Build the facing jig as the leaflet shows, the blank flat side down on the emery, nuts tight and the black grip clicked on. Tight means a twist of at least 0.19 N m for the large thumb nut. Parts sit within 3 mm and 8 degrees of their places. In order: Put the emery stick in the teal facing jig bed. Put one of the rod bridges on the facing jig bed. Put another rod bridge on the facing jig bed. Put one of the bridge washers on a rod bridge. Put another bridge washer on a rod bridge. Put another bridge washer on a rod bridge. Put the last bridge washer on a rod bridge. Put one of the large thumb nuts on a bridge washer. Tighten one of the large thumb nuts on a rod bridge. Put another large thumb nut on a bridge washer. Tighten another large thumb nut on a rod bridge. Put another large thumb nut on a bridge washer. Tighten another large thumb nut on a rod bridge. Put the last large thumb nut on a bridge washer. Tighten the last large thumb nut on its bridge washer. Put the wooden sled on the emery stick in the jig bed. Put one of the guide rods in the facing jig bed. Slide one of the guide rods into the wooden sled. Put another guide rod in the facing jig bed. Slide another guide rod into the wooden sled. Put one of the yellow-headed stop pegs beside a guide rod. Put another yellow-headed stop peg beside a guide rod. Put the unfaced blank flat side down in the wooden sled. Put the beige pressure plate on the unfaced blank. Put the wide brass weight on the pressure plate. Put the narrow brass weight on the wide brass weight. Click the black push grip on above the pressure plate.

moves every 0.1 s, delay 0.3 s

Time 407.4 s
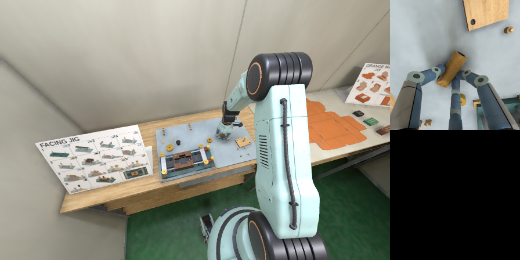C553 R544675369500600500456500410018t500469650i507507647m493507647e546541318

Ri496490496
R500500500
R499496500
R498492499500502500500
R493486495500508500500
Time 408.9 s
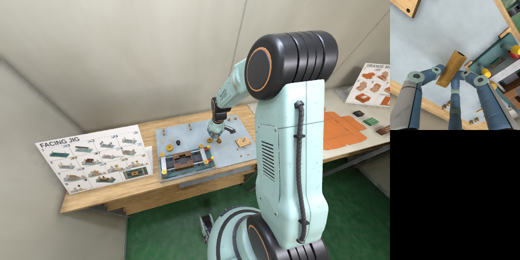C553 R526658357500600500407500463017t500468650i507505647m493505647e538527303

R475494485499528500500
R476498485499528501500
R477499485500528501500
R476499484500528501500
R476499484500528501500
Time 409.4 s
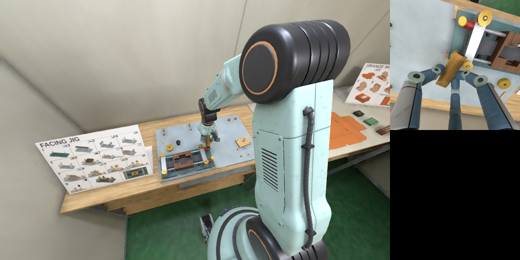C553 R513653349500600500401500515017t500468650i507505647m493505647e533524297

R476499485499528500500
R476499485499528500500
R475500485500528501500
R475500484500528501500
R476500484500528501500
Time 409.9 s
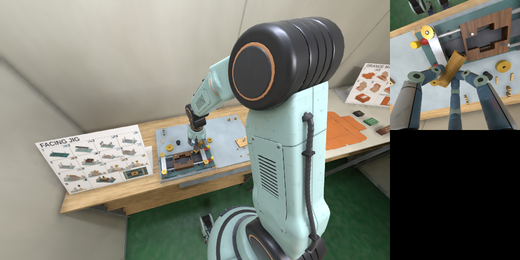C553 R500653340501600500422501563017t500468650i507505647m493505647e528523293

R477500485500528500500
R479502487499525500500
R482505489499521501500
R489506493500513501500
R495505496500506501500
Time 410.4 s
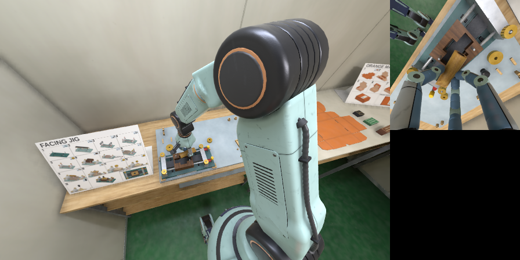C553 R487653332501600500463500593017t500468650i507505647m493505647e522523290

R499503499500503500500
R500501500500501500500
hold
R500500500
hold
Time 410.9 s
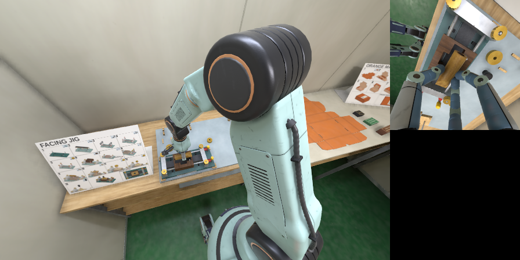C553 R484655330500600500476500597017t500468650i507505647m493505647e520524291

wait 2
R499501499
R498502498501500501500
R497504497502500503500
R498507497502500505500
R499510498500500506500
R501511500499500506500
R502509501500500505500
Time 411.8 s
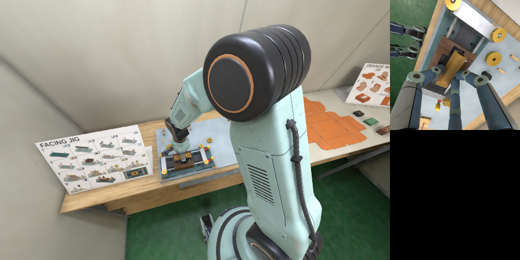C553 R483657329496600502476497597017t500468650i507505647m493505647e520524291

R503506501
R504503501
R504501501
R503501501500500499500
R502502500500500497500
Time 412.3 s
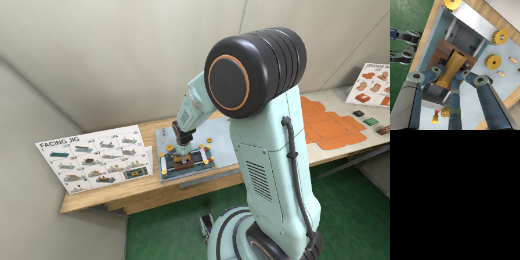C553 R484661329489599502476496597017t500468650i507505647m493505647e521525293

R501503499501500495500
R499504499501500493500
R498505500501500495500
R498506500501500497500
R500507500
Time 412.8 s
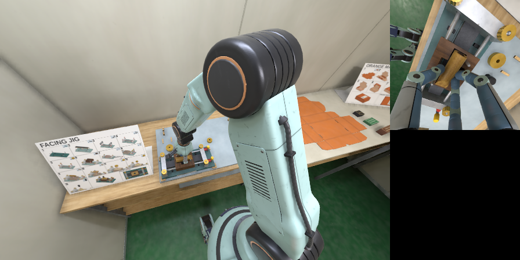C553 R485663329496600503476497597017t500468650i507505647m493505647e518526294

R500506500
R500505500
hold
hold
R500501499t500493499i500499500m500499500
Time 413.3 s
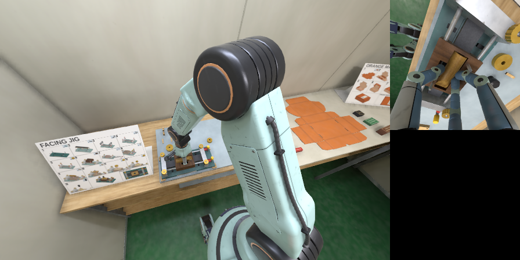C553 R485666329499600503476496597017t500469650i507505647m493505647e516528295

Rt500494499
Rt500495498
Rt500492499
Rt500489500
Rt500484502
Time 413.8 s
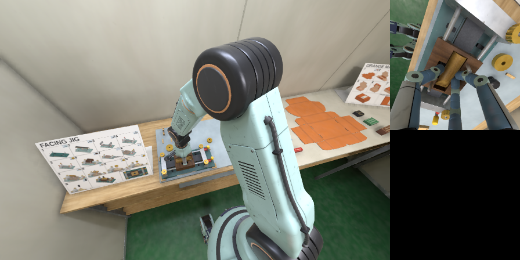C553 R484666329499600504476496597017t500467648i507505647m493505647e516529295

hold
Rt500492503
Rt500490502
Rt500489502
Rt500485502
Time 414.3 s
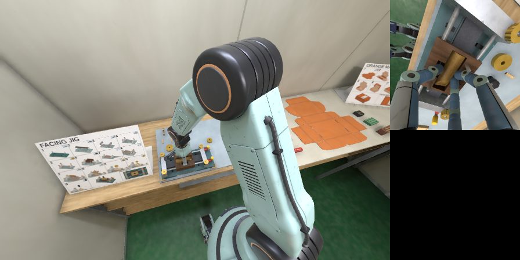C553 R484666330499600504476496597018t500465647i507503646m492503647e516529295

Rt500484502
Rt500484502
R501501497t500484502m501500500
R501499497t500483502
R501494497
R501489496m499500500
R501485496t500485501m500499500
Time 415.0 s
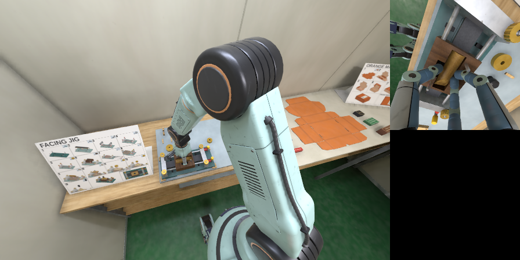C553 R484665330499600504476496597019t500464649i507503647m492503647e516528295

R501484497t500487500
R500487500t500502499
R500492501t500510499
R500496500t500512499
R500498500t500511498
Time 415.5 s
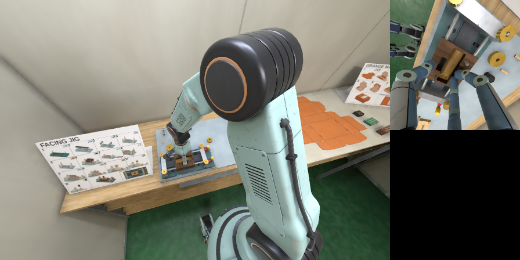C553 R484658329499600504476496597029t500449650i507504647m492502647e519524291

Rt500508498
hold
hold
hold
hold
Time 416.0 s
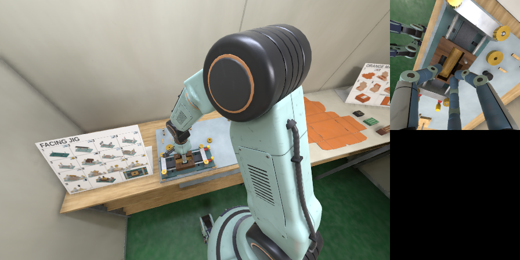C553 R484657329499600504476496597018t500465647i507504647m492502647e520524290

Rt500487501i504502500m497504500
hold
Rt500487501i504502500
Rt500487500i504502500m496503500
Rt500487500i504502500m496502500
Rt500487499i504503500m496502500
Rt500491498i504503499m496502499
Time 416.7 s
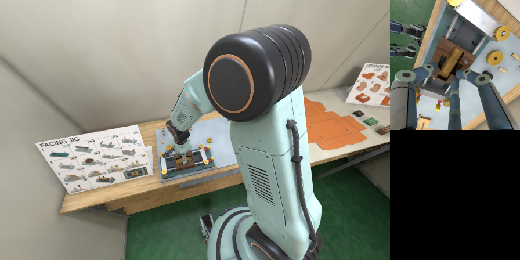C553 R484657329499600504476496597033t500452648i511506647m489506647e520524290

Ri504503499m496502499
Ri504502499m496502499
Rt500499500i505503500m495503500
Ri506503501m495504500
Ri507504501m494504501
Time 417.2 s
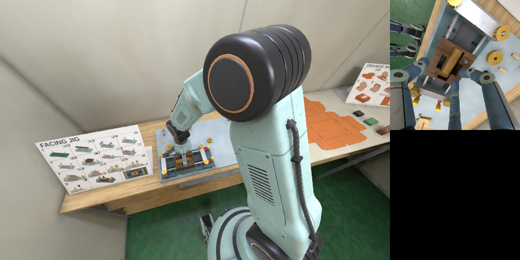C553 R484657329499600504476496597051t500436647i516509646m484509646e520524290

Ri507504501m494504501
R503498501i507504501m493504501
R507495502i507504501m493504501
R518494507i507504501m494504501
R530495512500499500500i506504500m494504500
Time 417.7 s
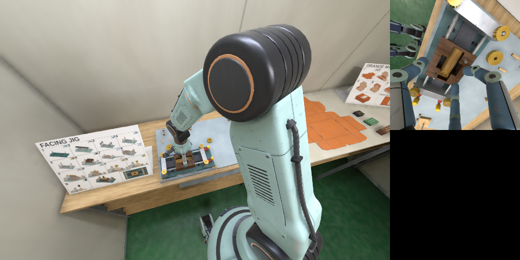C553 R485657329499600504476496597066t500435647i526515647m475514647e520523290

R540497516i506504500m494503500
R546499519500498499500i506503500m494503500
R548500519499498499500i506503500m494503500
R548500519499498499500i506503500m494504500
R548501519i506503499m494503499
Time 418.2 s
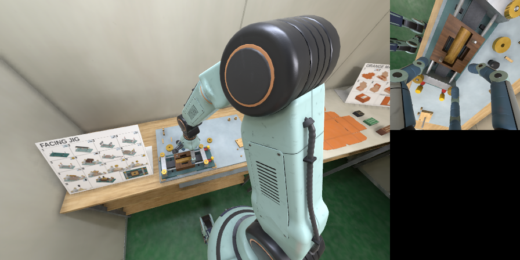C553 R502655336499600503474496596080t500435647i535520647m466520647e529521291

R548503520500499499500m495503499
R547506519500498499500
R547509519i501501500m498501500
R546511519500499499500
R546512519500498498500
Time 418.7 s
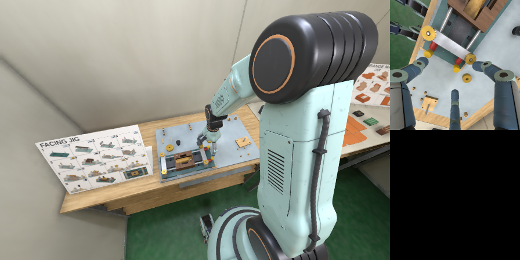C553 R525656346498600502471498596091t500435647i542524647m459524647e540522297

R546512518
R547512519500499499500
R547512519499498499500
R546512518
R544511518500499499500
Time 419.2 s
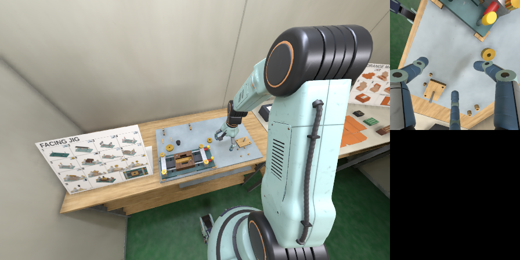C553 R551662356499600501468499595092t500435647i542524647m458524647e551529306

R540510516500499499500
R529508511500499499500
R517505507
R508502503
hold
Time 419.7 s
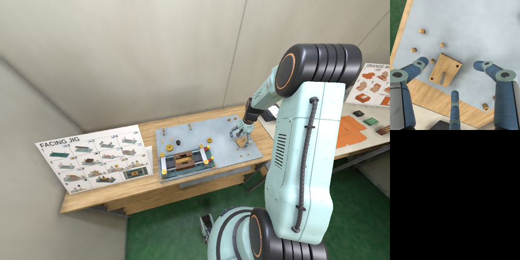C553 R574668365500600499466500594092t500435647i542524647m458524647e562537314

hold
hold
hold
hold
hold
R500502501500499500500
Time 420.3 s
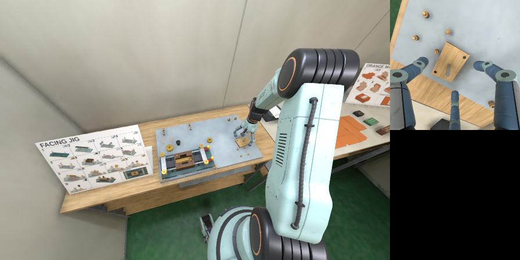C553 R577669367500600500465500594092t500435647i542524647m458524647e563538315

R500504501
R500508501
R500511501
R500513500
R500514500
R500511500
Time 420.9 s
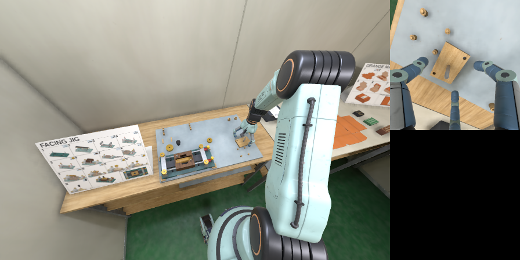C553 R577672367500600500465500594092t500435647i542524647m458524647e563540316

R500506500
R500503500
R500501500
hold
hold
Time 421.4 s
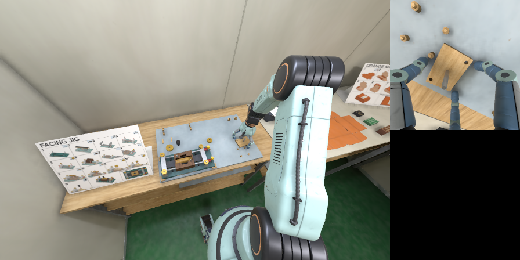C553 R577677367500600500465500594092t500435647i542524647m458524647e564543319

Rt500511501m504497501
Ri495497500m503498501
Rt500511501i496498501m503498501
Rt500511500m504498501
Rt500511500
Rt500511499
Rt500512499
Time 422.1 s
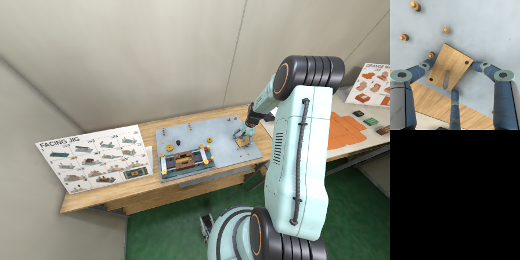C553 R577676367500600500465500594080t500448648i539522647m459524648e564543319

Rt500512498i499499500
Rt500512498
Rt500512498m502497500
Ri500497500
hold
R499501501
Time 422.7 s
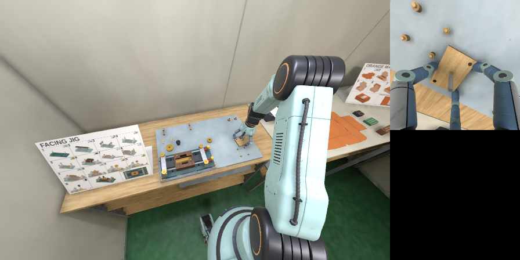C553 R577676367500600500465500594076t500455647i539525647m459525648e564543319

R499496501
R497490500
R490482496
R479476491
R466477486500501500500
R457481482500502500500
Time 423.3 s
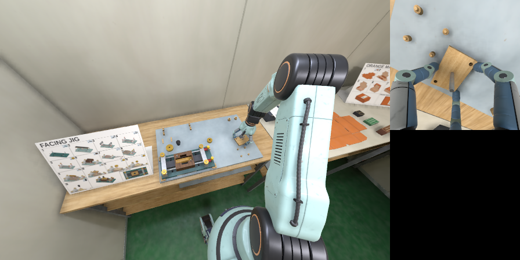C553 R574671366500600500465500594077t500457647i539526648m460527648e562540316

R452483480500502501500
R451484480499502501500m501495500
R451484480499502501500
R450485480
R449487479500502500500
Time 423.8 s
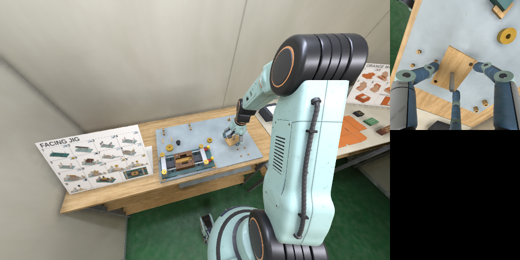C553 R550661356500600500468500595077t500457647i539526648m460527648e550528306

R449489479
R450493480499502501500
R449496479499502501500
R449498480500502501500
R448499479500502501500
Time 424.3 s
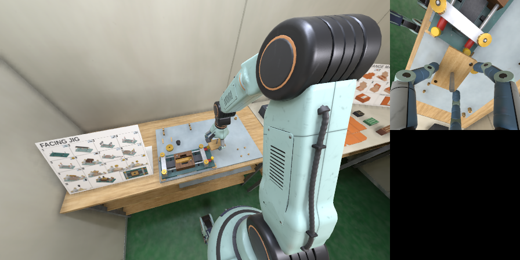C553 R523655344501600500471500596077t500457647i539526648m460527648e538522296

R448499479499502501500
R449499479499502501500
R454502481
R461504484500501501500
R474505490
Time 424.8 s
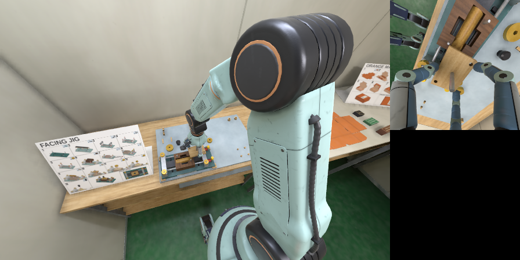C553 R498654334501600500475500597077t500457647i539526648m460527648e527522291

R487506495
R495504499
R499501500499501501500
R500500500
hold
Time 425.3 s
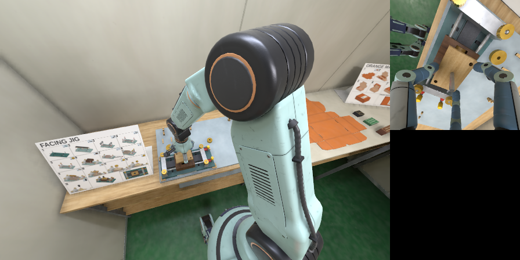C553 R486656329501600500475500597077t500457647i539526648m460527648e520524291

hold
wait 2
R500501500501500500500
R500502500
R501503499501500500500
R501504499502500500500
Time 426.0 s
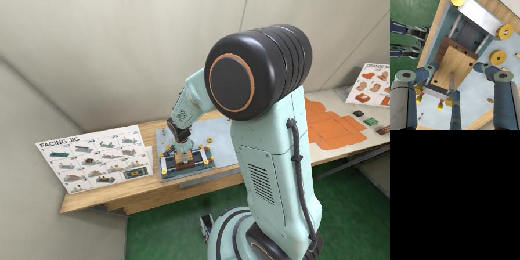C553 R486657329500600500476500597077t500457647i539526648m460527648e520524291

R500504500
R500504500
R500503500
R500502500
hold
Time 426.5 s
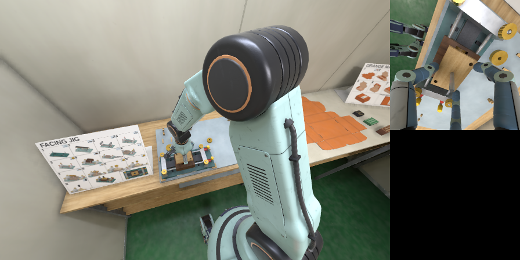C553 R486659329500600502476498597077t500457647i539526648m460527648e519524291

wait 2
R501501500
R500503500
R500506500
R500508500
R500507500
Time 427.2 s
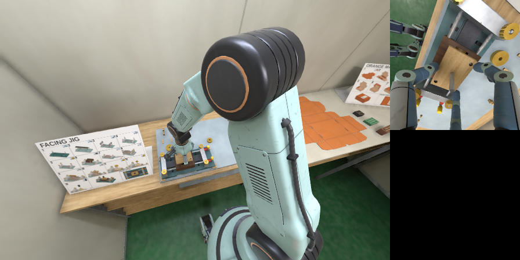C553 R486660329500600502476498597077t500457647i539526648m460527648e519525292

R500505500
hold
hold
hold
Rt500505499i500498500m501497500
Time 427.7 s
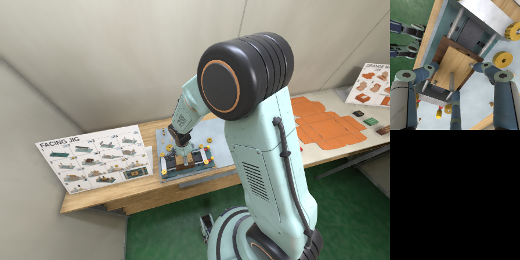C553 R486663329500600502476498597077t500457647i539526648m460527648e518527294

Rt500499500i499500500m500499500
Rt500498500i502501500m498501500
Rt500496500i504502500m496502500
Rt500487499i511504499m489505499
Rm490503498
Rt500492499i505501499m495500498
Rt500499500i501499500m500498499
Rm502498500
Ri500499500
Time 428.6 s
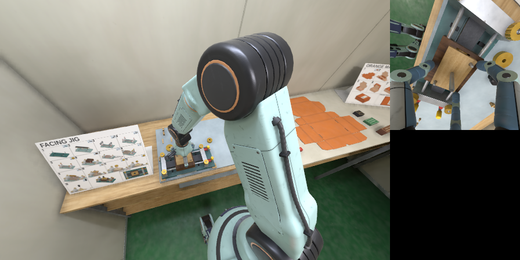C553 R486663329500600502476498597099t500444647i548530647m450531647e518527294

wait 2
R500496500t500511500i491494500m509494500
R500491500i490494500
R499482501i490494500m510494500
R497474503500499500500t500511500i490494500m510494500
R491469508500496500500t500502500i498499500m502499500
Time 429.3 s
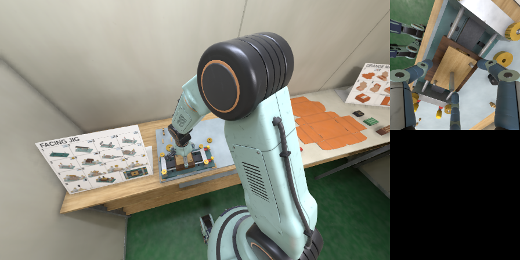C553 R486662329500600502476498597087t500449647i545526647m455526647e519526292

R484470513500493500500t500506499i493496499m507496499
R476484520499490499500t500501500i499499500m502499500
R470499526499488499500t500506499i494496499m507496499
R468514529499487500500t500504500i498499500m503498500
R469524528499487500500i495497499m504497499
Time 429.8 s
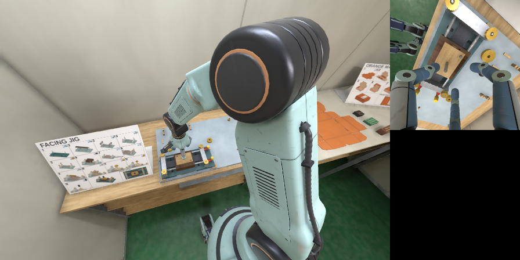C553 R481648333500600502469498595064t500459646i534520647m465520647e520523289

R472531525499488500500t500499500i500500501m500499500
R476535521500489501500t500500501m499500500
R484535514501493501500i501501500
R491532508501496501500t500501500
R496522503
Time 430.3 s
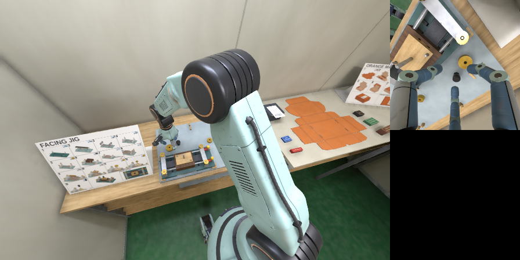C553 R465658347501600499448501585055t500463646i531518647m470517646e507539302

R499513501
R501506500
hold
hold
hold
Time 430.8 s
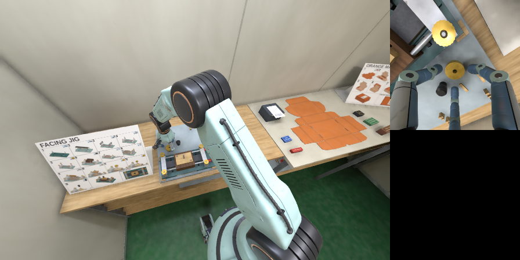C553 R461671350500600500443500582056t500464646i531518646m469517646e504547306

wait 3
R500502500
R499505500
R499509499
R500511499
R500509500
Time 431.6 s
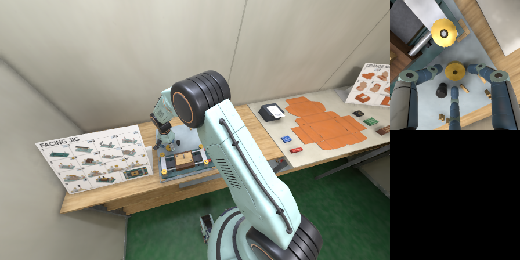C553 R461673350500600500443500582056t500464646i531518646m469517646e503547306

R500506500
R500503500
hold
hold
Rt500505500i496498500m504498500
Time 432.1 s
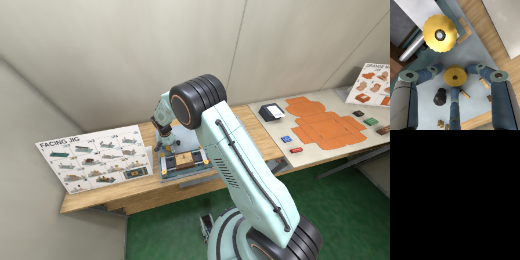C553 R461676350500600500443500582056t500464646i531518646m469517646e502550307

hold
hold
Rt500504500i497498500m504498500
Rt500504500i497498500m504498500
Rt500504500i497498500
Rt500504500i497498500m500501500
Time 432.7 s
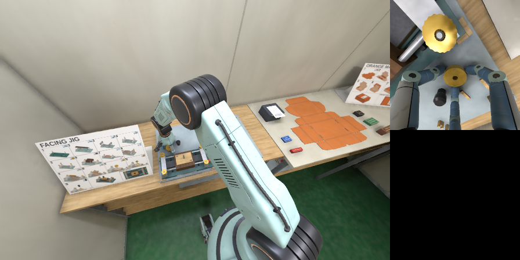C553 R461676350500600500443500582046t500469646i527516646m473515646e502550307

Rt500501500i501500500m501500500
Rt500506498i492495497m509495497
Rt500513495i484491493m518490493
Rt500518493i478487490m523487489
R500496500t500517493i479488490m521487489
R500491499
R503481497
R506472494500499500500m521488490
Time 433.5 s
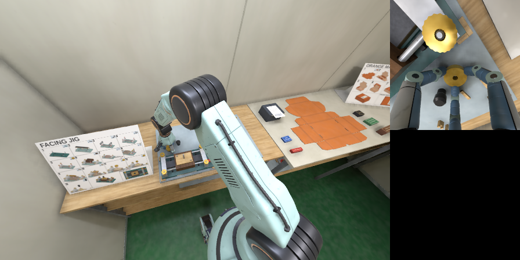C553 R461676350500600500443500582039t500473646i524514646m476514646e502549307

R513464488500498500500
R518461482500497500500
R522462478499497499500
R525464475499496499500
R528470473500496500500
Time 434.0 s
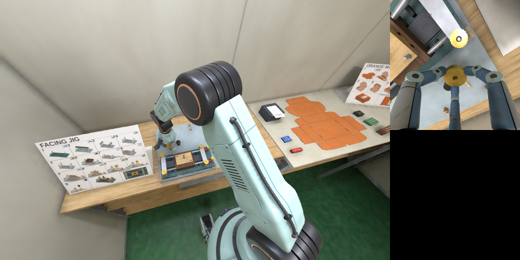C553 R467658344499600501440499580039t500473646i524514646m476514646e509536300

R529477471500496500500
R528488472499496499500
R524498477499496499500
R516503485
R508504492
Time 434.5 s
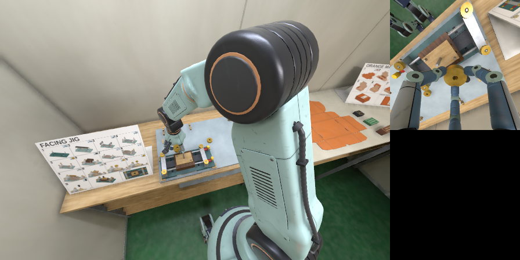C553 R482647329500600501434499576039t500473646i524514646m476514646e522521287

R503503497
hold
hold
R500500500
hold
